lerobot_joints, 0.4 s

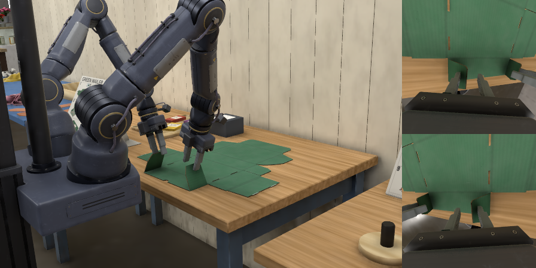R joints 6 42 11 116 -18 24 16, 403 -91 75, -2 35 -94, 5 -94 -35, 40. L joints -4 42 2 119 -2 18 11, 393 75 74, 2 -35 -93, 5 -93 36, 40. Torso joints 540. Base. Camera -398 -1141 531, 60 75 -27, 77 -63 -4
{"right_j1.pos": 5.6, "right_j2.pos": 42.3, "right_j3.pos": 11.3, "right_j4.pos": 115.7, "right_j5.pos": -17.8, "right_j6.pos": 24.3, "right_j7.pos": 16.2, "right_grip.pos": 37, "left_j1.pos": -4.4, "left_j2.pos": 41.8, "left_j3.pos": 2.0, "left_j4.pos": 118.8, "left_j5.pos": -2.4, "left_j6.pos": 18.2, "left_j7.pos": 10.7, "left_grip.pos": 36, "t1.pos": 539.9, "forward.pos": 0.0, "left.pos": 0.0, "turn_left.pos": 0.0}

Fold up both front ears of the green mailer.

{"right_j1.pos": -7.4, "right_j2.pos": 36.4, "right_j3.pos": 0.0, "right_j4.pos": 113.1, "right_j5.pos": -24.0, "right_j6.pos": 34.7, "right_j7.pos": 24.5, "right_grip.pos": 37, "left_j1.pos": -21.4, "left_j2.pos": 36.9, "left_j3.pos": -14.4, "left_j4.pos": 115.7, "left_j5.pos": -9.5, "left_j6.pos": 30.4, "left_j7.pos": 21.1, "left_grip.pos": 36, "t1.pos": 539.9, "forward.pos": 0.1, "left.pos": 0.0, "turn_left.pos": 0.0}
